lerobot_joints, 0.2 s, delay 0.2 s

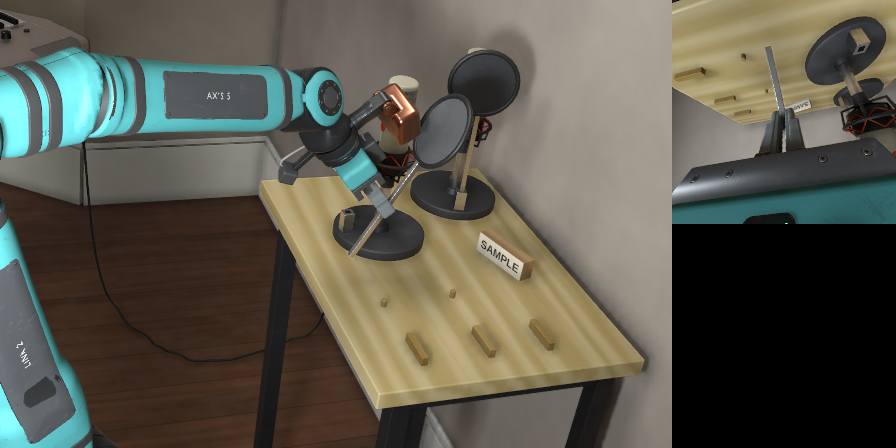R joints -34 -22 126 -26 43 41, 501 222 139, 63 7 -78, -12 99 -1, 7. Camera 50 -1130 944, 23 83 -51, 97 -20 12
{"j1.pos": -34.5, "j2.pos": -21.8, "j3.pos": 126.5, "j4.pos": -25.9, "j5.pos": 42.6, "j6.pos": 41.2, "grip.pos": 6}

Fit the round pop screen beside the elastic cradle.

{"j1.pos": -50.8, "j2.pos": -21.0, "j3.pos": 130.8, "j4.pos": -70.3, "j5.pos": 40.9, "j6.pos": 88.6, "grip.pos": 0}
